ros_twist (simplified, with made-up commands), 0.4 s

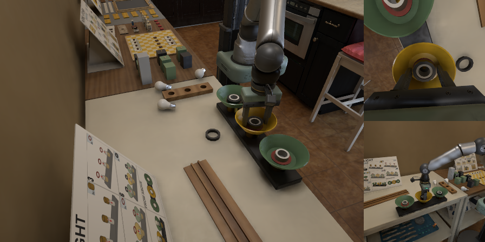R 553 -263 903, 1 0 -100, -25 -97 0, 58. Base. Camera 1055 -657 1424, -73 21 -65, 30 95 -3

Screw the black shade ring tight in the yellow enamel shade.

twist: {linear: {x: 0.000, y: -0.003, z: -0.004}, angular: {x: 0.00, y: 0.00, z: 2.01}}
gripper: {position: 0.058}
cmd_vel: {linear: {x: 0.000, y: 0.000}, angular: {z: 0.000}}
